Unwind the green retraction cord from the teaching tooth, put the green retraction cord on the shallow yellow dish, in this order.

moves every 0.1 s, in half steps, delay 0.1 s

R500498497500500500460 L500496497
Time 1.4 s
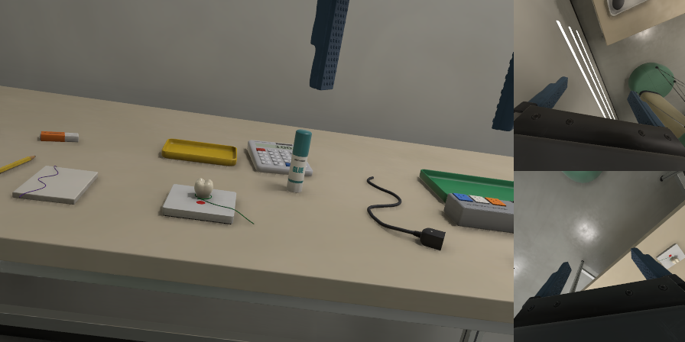C518 R527513331500600500418500557110e617473244 L320510356500600500583500444110e443458370

R494500511500506500460
R485506536500518500460
R473514564500530500460 L500498497
R467522587500540500470
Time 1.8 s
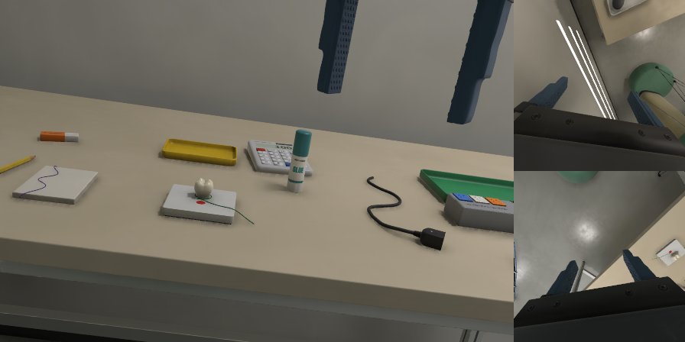C518 R524514336500600500422500563072e615473247 L320510356500600500583500444110e443458370

R461526598501546499500
R461528598503546500500
R462530597503546500500
R464534595503546500500
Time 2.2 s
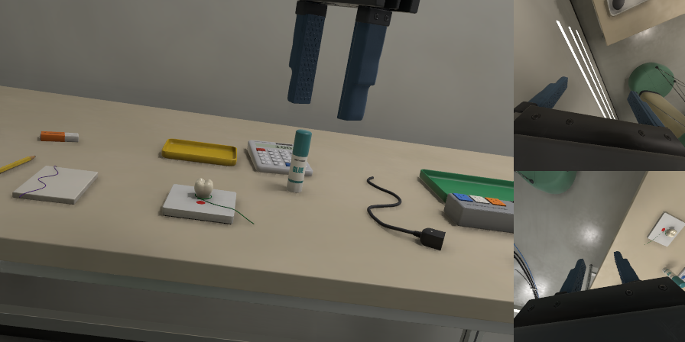C518 R516520356500600499446500584052e604474263 L320511357500600500583500444110e443458370

R464538595501546499500
R462542594501548501500
R462548594503548500500
R465554591503546500500
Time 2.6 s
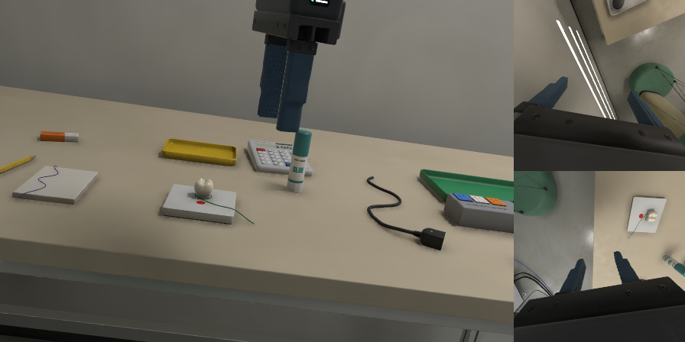C518 R509528376500600499477501597052e590478277 L320511356500600500583500444110e443458370

R467560584501546499500
R470566578503546500500
R474566566503538500500
R480562549503526500500
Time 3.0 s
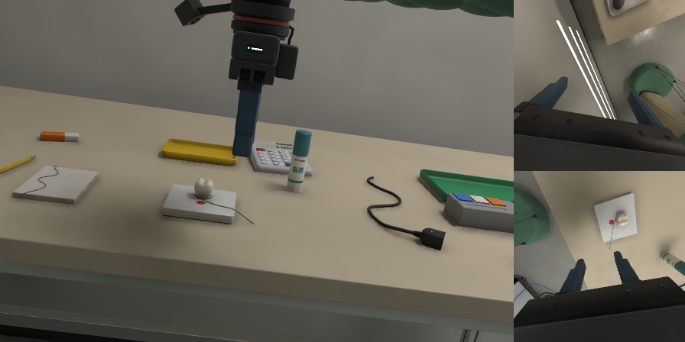C518 R502542394500600499509501600052e576484288 L320511356500600500583500444110e443458370

R488544531503514500500
R495532515
R497516506
hold
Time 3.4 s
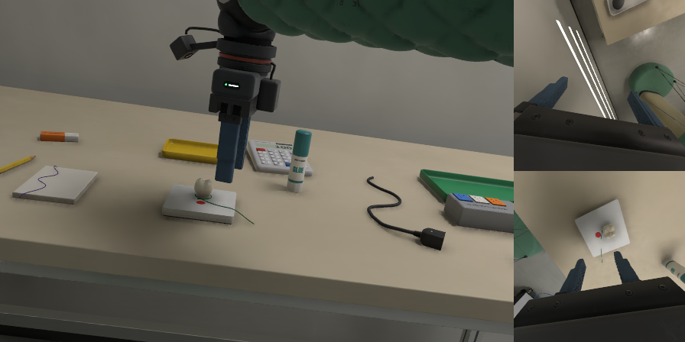C518 R499551400500600500518500598052e568490293 L320510356500600500583500444110e443458370

hold
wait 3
R502494496
R503492494
hold
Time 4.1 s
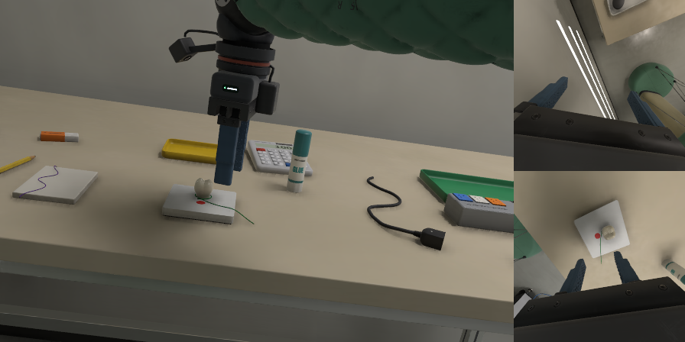C518 R499551400500600500518500598052e568490293 L320510356500600500583500444110e443458370

hold
hold
R516508493500500500467
R531518490
R540532487
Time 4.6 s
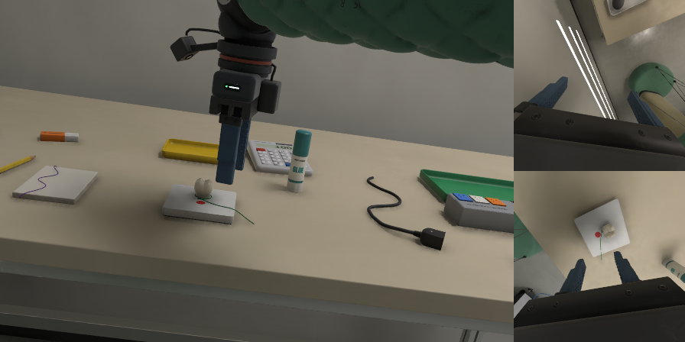C518 R500552400500600500518500598052e569490292 L320511356500600500583500444110e443458370

R533540488
R521542491
R509534495
R502526496
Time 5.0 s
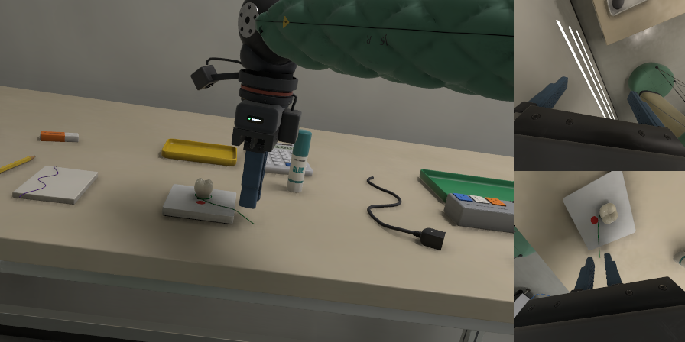C518 R507560398500600500518500598019e573495289 L320510356500600500583500444110e443458370

R500518497
R500510497
R500504497
R500500497
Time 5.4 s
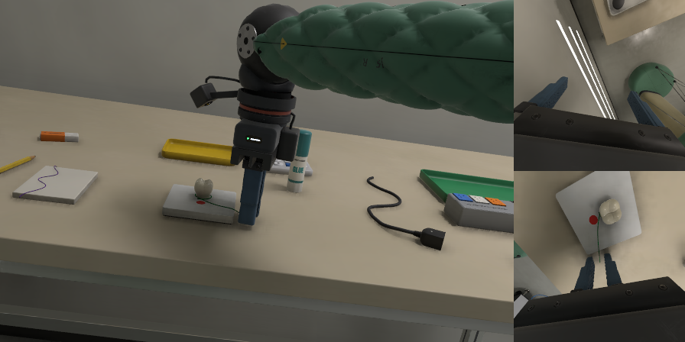C518 R507564398500600500518500598019e573497289 L320510356500600500583500444110e443458370

R500498497500500500480
hold
hold
hold
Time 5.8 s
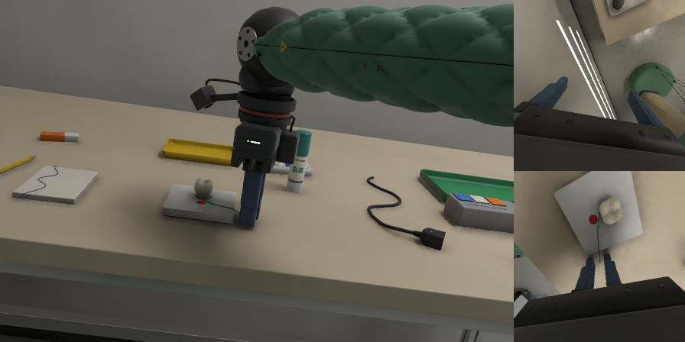C518 R507565398500600500518500598007e573497289 L320510356500600500583500444110e443458370

hold
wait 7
R496482496
R492466491501500499500
R481462483
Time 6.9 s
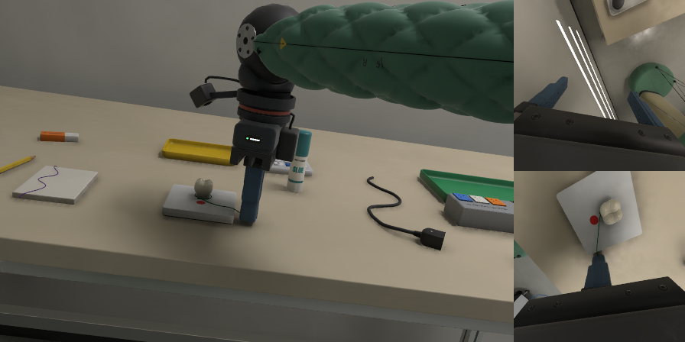C518 R507563398500600500518500598000e573497289 L320510356500600500583500444110e443458370

R468470475
R450476473
R437480477
R427488487
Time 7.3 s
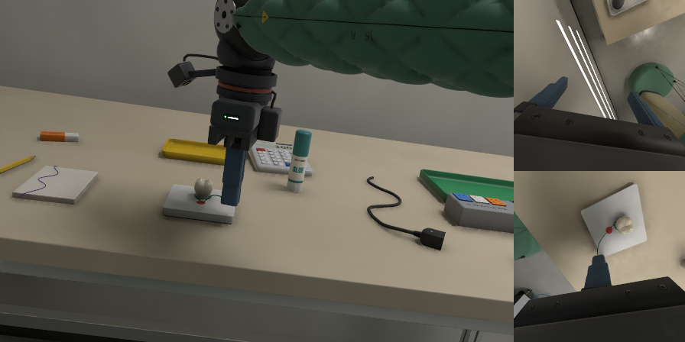C518 R499558393500600500518499598000e573494290 L320510356500600500583500444110e443458370

R425492497
R429494512
R434494527
R445496541
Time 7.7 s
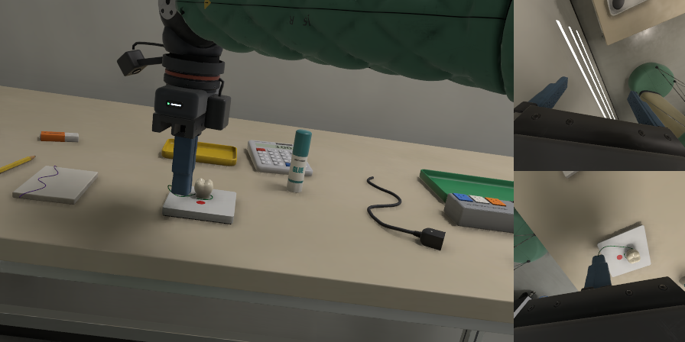C518 R484557394500600500518500598000e565493295 L320511356500600500583500444110e443458370

R455496554
R470494564
R485494569
R504492571
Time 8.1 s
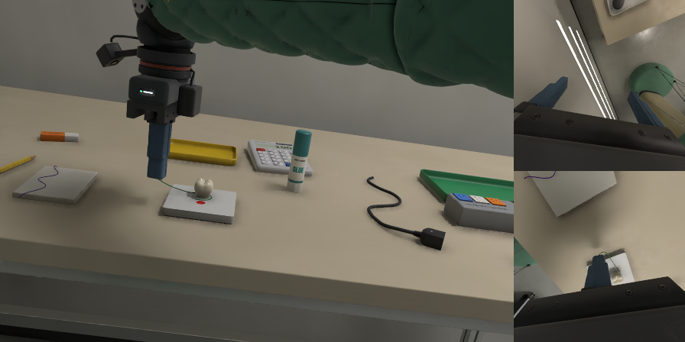C518 R476556406500600500518500598000e550493301 L320511356500600500583500444110e443458370

R518492568
R534488565
R544486558
R552482549
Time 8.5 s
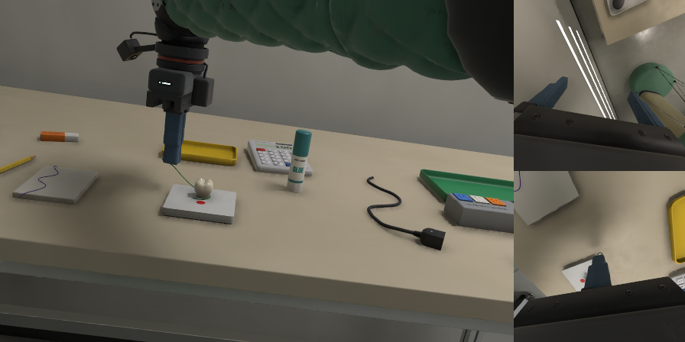C518 R479555421500600499518500598000e536492306 L320510356500600500583500444110e443458369

R560480540
R567474527
R568468513
R565458502
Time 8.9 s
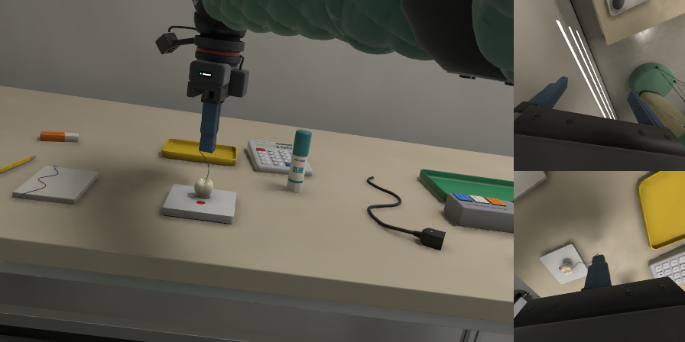C518 R492552429500600500518500598000e530490307 L320511356500600500583500444110e443458369

R560452493
R548454490
R533464488
R519476491
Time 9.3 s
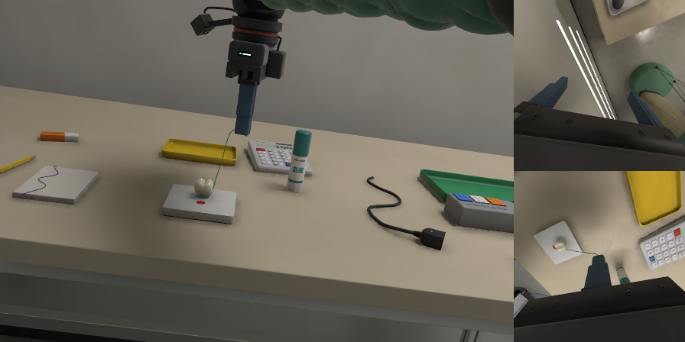C518 R503543429500600500518500598000e537485306 L320510356500600500583500444110e443458369

hold
hold
hold
hold
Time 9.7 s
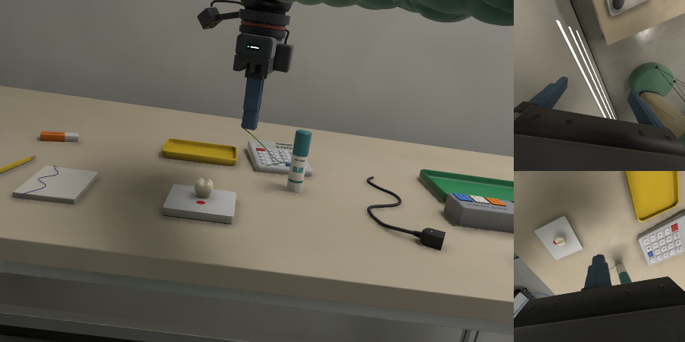C518 R504542428500600500518500598000e540484305 L320511356500600500583500444110e443458370

hold
R502496493
hold
hold
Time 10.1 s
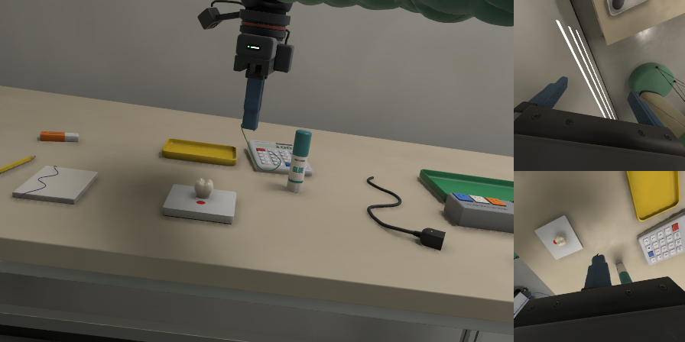C518 R504542428500600500518500598000e540484305 L320510356500600500583500444110e443458369

hold
hold
hold
hold
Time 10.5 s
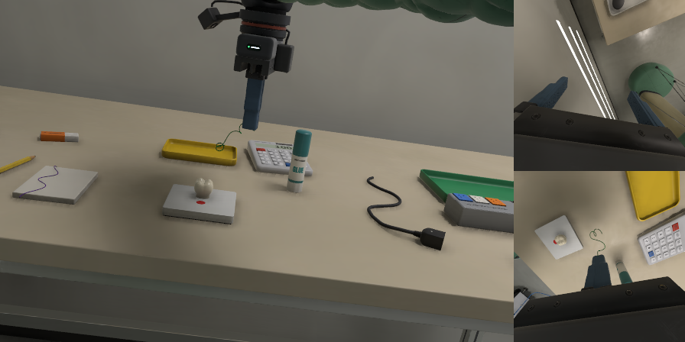C518 R504542428500600500518500598000e540484305 L320510356500600500583500444110e443458369

hold
hold
hold
hold
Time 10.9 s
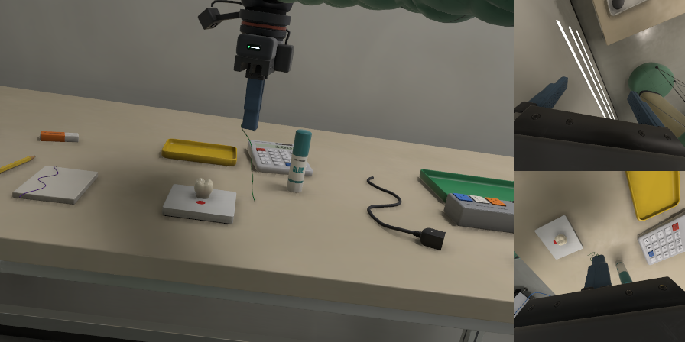C518 R504542428500600500518500598000e540484305 L320510356500600500583500444110e443458369

hold
hold
hold
hold
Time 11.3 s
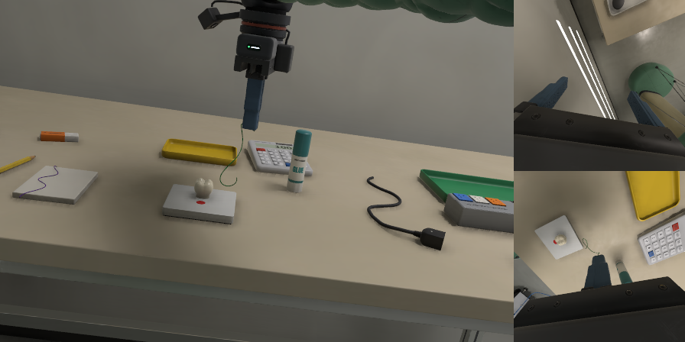C518 R504542428500600500518500598000e540484305 L320510356500600500583500444110e443458369

hold
hold
hold
hold
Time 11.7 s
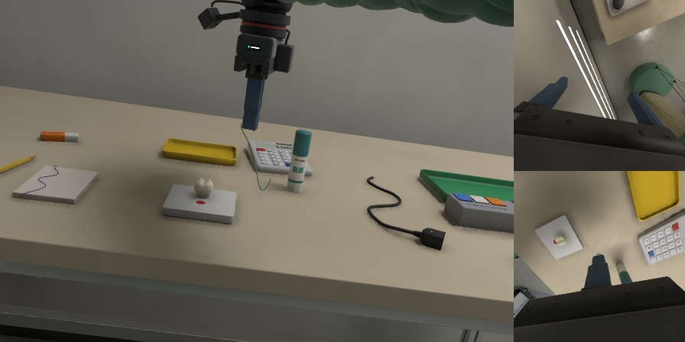C518 R504542428500600500518500598000e540484305 L320510356500600500583500444110e443458369

hold
hold
hold
hold
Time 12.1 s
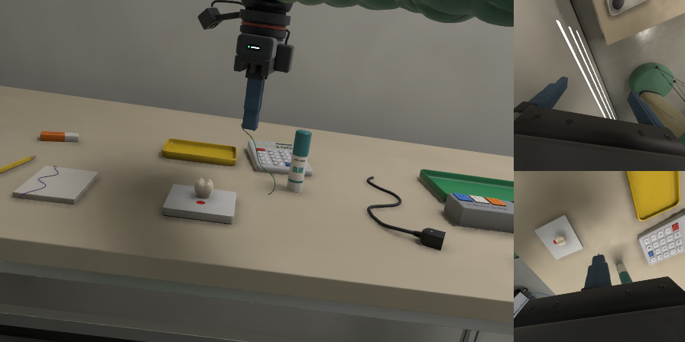C518 R504542428500600500518500598000e540484305 L320510356500600500583500444110e443458369

hold
hold
hold
hold
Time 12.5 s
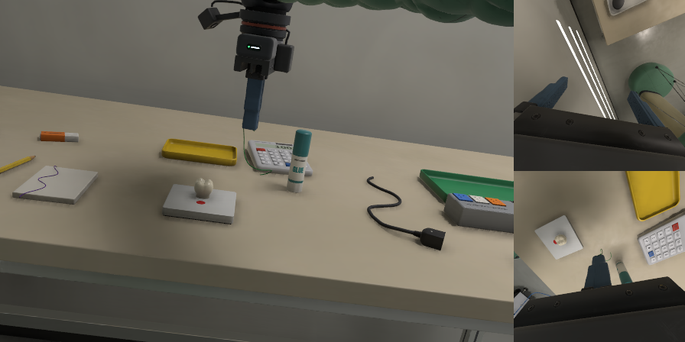C518 R504542428500600500518500598000e540484305 L320510356500600500583500444110e443458369

hold
hold
hold
hold
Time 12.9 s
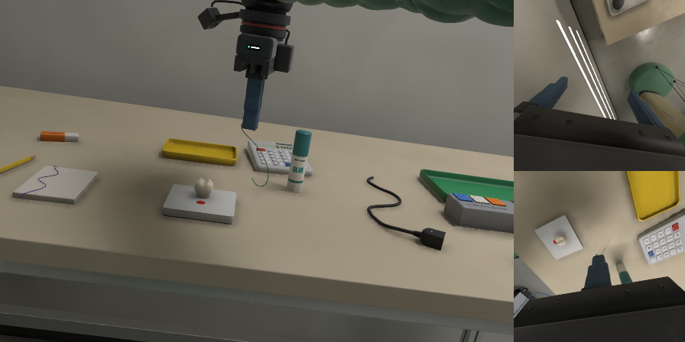C518 R504542428500600500518500598000e540484305 L320510356500600500583500444110e443458369

hold
hold
hold
hold
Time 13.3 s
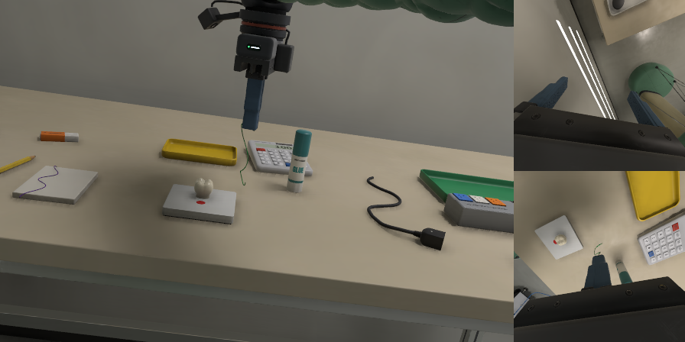C518 R504542428500600500518500598000e540484305 L320510356500600500583500444110e443458369

hold
hold
hold
hold
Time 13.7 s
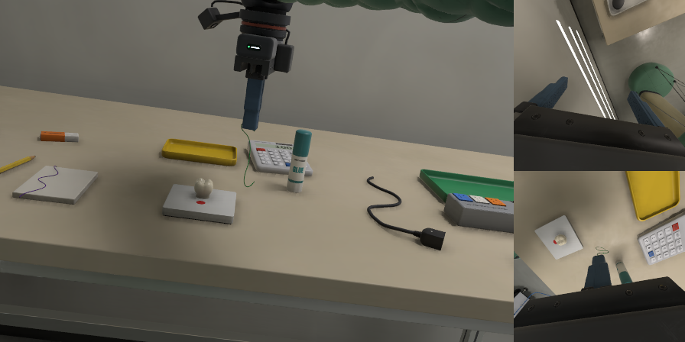C518 R504542428500600500518500598000e540484305 L320510356500600500583500444110e443458369

hold
hold
hold
hold
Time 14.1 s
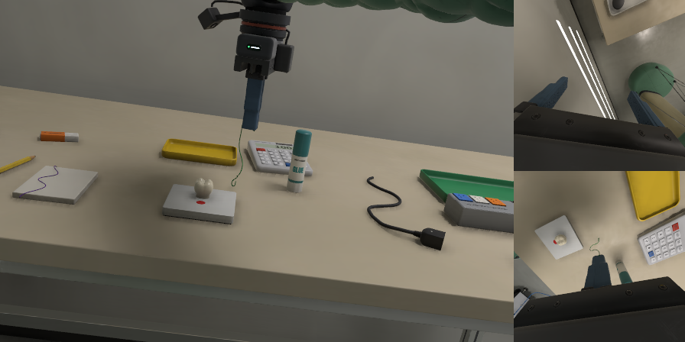C518 R504542428500600500518500598000e540484305 L320510356500600500583500444110e443458369

hold
hold
hold
hold
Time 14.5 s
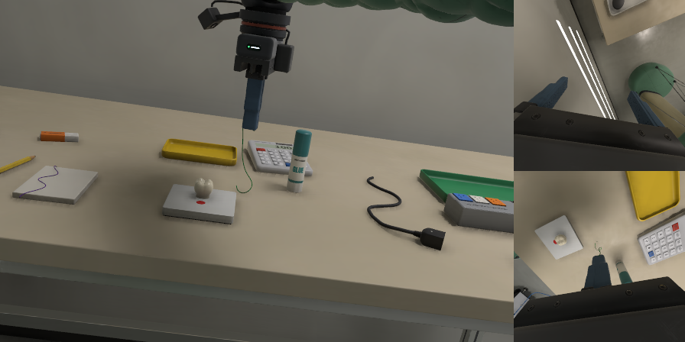C518 R504542428500600500518500598000e540484305 L320510356500600500583500444110e443458369

hold
hold
hold
R499486501506500500500
